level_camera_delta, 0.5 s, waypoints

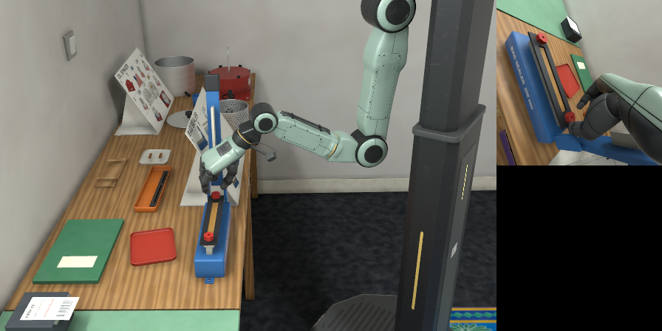R -127 804 1413, -20 93 31, -89 -4 -45, 19, tips 19 30 149, 20 83 150, 8 52 90, -14 48 80. Base. Camera 941, -2 46 89, 100 4 0

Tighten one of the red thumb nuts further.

R500522503502497501499t499499500i500499500m500500500r500500500 B500500500
